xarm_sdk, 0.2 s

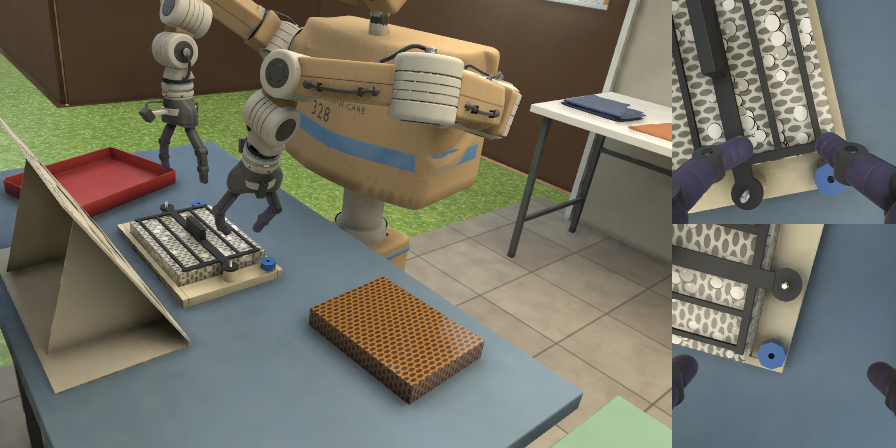R 361 -189 111, 1 10 -99, 9 -99 -10, 109, tips 0 -64 146, 0 62 147. L 390 53 92, -4 -33 -94, -96 29 -6, 39, tips 0 28 146, 0 -28 146. Base. Camera 937 779 570, -66 -60 -45, -71 70 9
right.set_servo_cartesian([361.0, -189.2, 111.0, -174.2, -1.3, 5.3])
right.set_gripper_position(738)
right.move_thumb(0.0, -63.7, 146.3)
right.move_index(0.0, 62.4, 147.1)
left.set_servo_cartesian([390.2, 52.5, 91.7, -176.2, -18.8, -108.0])
left.set_gripper_position(266)
left.move_thumb(0.0, 28.4, 146.3)
left.move_index(0.0, -27.6, 146.3)
base.move(0.0, 0.0, 0.0)

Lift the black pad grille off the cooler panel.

right.set_servo_cartesian([370.6, -196.7, 118.7, -172.3, 2.5, -24.2])
right.set_gripper_position(741)
right.move_thumb(0.0, -63.1, 146.0)
right.move_index(0.0, 62.1, 146.6)
left.set_servo_cartesian([401.6, 31.0, 95.1, -176.0, -28.3, -105.1])
left.set_gripper_position(268)
left.move_thumb(0.0, 28.4, 146.4)
base.move(0.1, -0.1, 0.0)
